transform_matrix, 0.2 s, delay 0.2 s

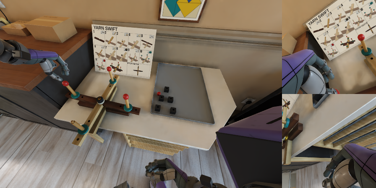R 171 -53 12, 23 96 -15, 70 -27 -66, 4, tips 15 37 125, 21 56 125, 4 56 125, -12 57 122. L 597 196 210, 0 0 -100, -92 39 0, 21, tips 15 -29 124, 24 -65 125, 7 -66 125, -10 -40 66. Base. Head -18 53. Camera 184 -24 500, 58 -19 -79, -32 -95 0
right matrix: 0.678 0.696 0.234 0.171 -0.052 -0.272 0.961 -0.053 0.733 -0.664 -0.148 0.012; gripper: 0.004; thumb: 0.015 0.037 0.125; index: 0.021 0.056 0.125; middle: 0.004 0.056 0.125; ring: -0.012 0.057 0.122
left matrix: -0.393 -0.920 0.000 0.597 -0.919 0.393 0.003 0.196 -0.003 0.001 -1.000 0.210; gripper: 0.021; thumb: 0.015 -0.029 0.124; index: 0.024 -0.065 0.125; middle: 0.007 -0.066 0.125; ring: -0.010 -0.040 0.066
base: 0.000 0.000 0.000
head: -0.322 0.917

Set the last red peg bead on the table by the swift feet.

right matrix: 0.678 0.696 0.234 0.171 -0.053 -0.272 0.961 -0.053 0.733 -0.664 -0.148 0.012; thumb: 0.016 0.038 0.124; middle: 0.004 0.057 0.125
left matrix: -0.535 -0.845 -0.002 0.579 -0.845 0.535 0.000 0.111 0.001 0.002 -1.000 0.194; gripper: 0.032; thumb: 0.015 -0.024 0.124; index: 0.024 -0.070 0.125; middle: 0.007 -0.070 0.125; ring: -0.010 -0.040 0.067
